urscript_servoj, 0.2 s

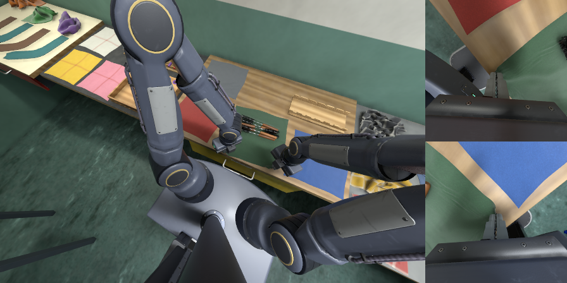R joints -40 27 -25 135 -17 27 68, 296 -132 839, -1 0 -100, -57 -82 0, 2. L joints -26 26 5 140 -40 31 123, 254 96 840, 0 0 -100, 82 -57 -1, 2. Torso joints 474. Base. Head 30 66. Camera 23 29 1464, 35 20 -91, 50 -87 0
servoj([-0.7014, 0.4792, -0.4366, 2.3601, -0.3051, 0.4696, 1.1923]) # right
rq_move(250) # right
servoj([-0.4524, 0.4580, 0.0853, 2.4429, -0.7013, 0.5418, 2.1534]) # left
rq_move(251) # left
set_torso([0.474])
set_base([0.000, 0.000, 0.0000])
set_head([0.5187, 1.1540])

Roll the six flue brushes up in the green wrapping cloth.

rq_move(192) # right
rq_move(193) # left
set_base([0.000, 0.000, 0.0001])
